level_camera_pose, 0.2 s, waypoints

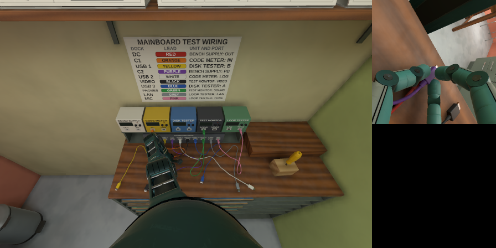R -105 792 257, 4 61 -79, -85 -39 -34, 10, tips 0 -15 153, 9 5 150, -13 7 152. Base. Head 0 50. Camera 822, 0 77 64, 100 0 0
R474698314504561421415461466010t500500500i500500500m500500500 B500500500 E500500

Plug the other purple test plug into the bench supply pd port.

R474699314504562422415461465000t500503498m504498498 E499496
